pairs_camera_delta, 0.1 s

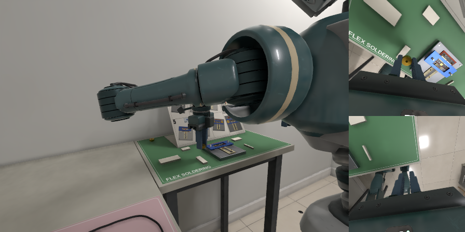R 475 31 692, 6 98 21, 91 -14 38, 15. L 107 110 632, 5 98 20, 66 -18 72, 25. Base. Camera 1161, -6 -98 -21

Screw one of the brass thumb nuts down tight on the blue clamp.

R: position x=+0 y=+0 z=+0 rotation rx=+0.0 ry=+0.0 rz=+0.1 | L: position x=+46 y=-10 z=+34 rotation rx=-0.6 ry=-13.6 rz=-3.4 grip=-24 | base forward=+0 left=+0 turn_left=+0.0
